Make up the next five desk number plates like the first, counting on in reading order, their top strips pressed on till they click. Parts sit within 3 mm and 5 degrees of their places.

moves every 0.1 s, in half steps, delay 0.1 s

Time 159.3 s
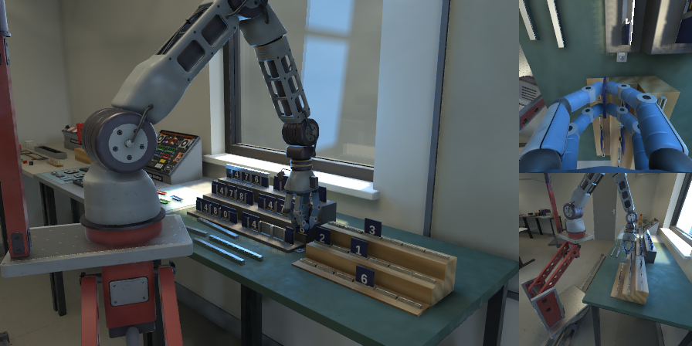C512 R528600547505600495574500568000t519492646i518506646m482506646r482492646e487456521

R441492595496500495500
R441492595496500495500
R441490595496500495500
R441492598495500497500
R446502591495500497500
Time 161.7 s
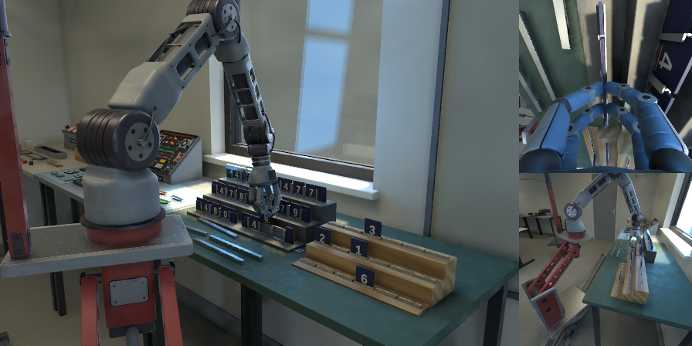C512 R506605587510599489574500568000t519492646i518506646m482506646r482492646e470465550

R503508495515500514500
R504514493515500514500
R506520494513500510500
R505524496508500507500
R502522497
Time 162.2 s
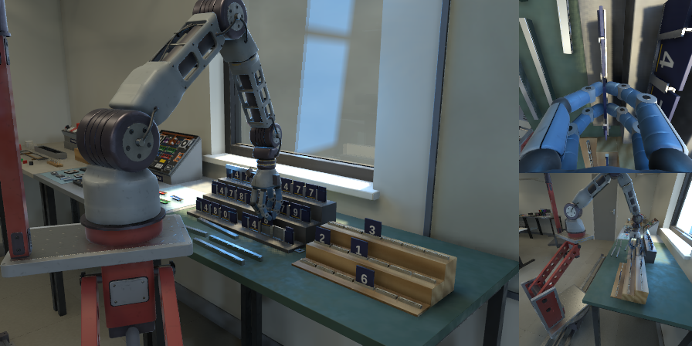C512 R506609586500600500573500568000t518492646i518506646m482506646r482492645e476466547

R501514498502500501500
R500506500
hold
hold
R500498500t500507497i500489495m500489495r500511495
Rt500502499i500496499m500496499r500504499
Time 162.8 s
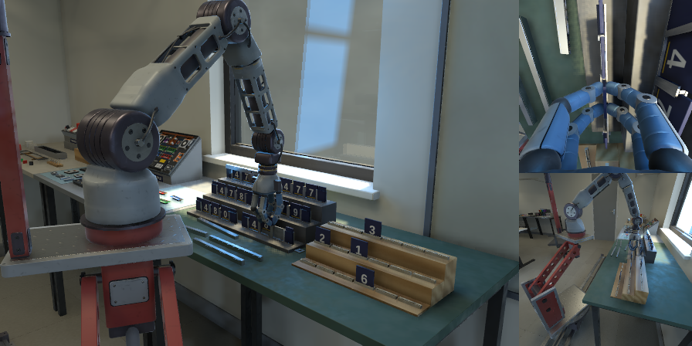C512 R506611586499600501573500568000t518492646i518506646m482506646r482492645e477467547

R500498500t500499500i500501500m500501500r500499500
hold
R500496500i500501499
R500490500t500499500m500501500r500499500
R503476495t500497500i500503500m500503500r500497500
